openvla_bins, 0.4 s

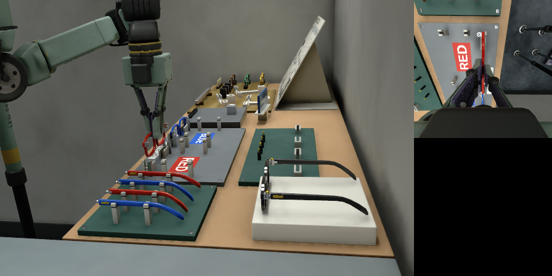R -108 -21 858, 7 95 30, -98 0 21, 4. Camera 1119, -7 -95 -30

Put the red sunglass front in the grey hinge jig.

129 143 133 128 128 128 0
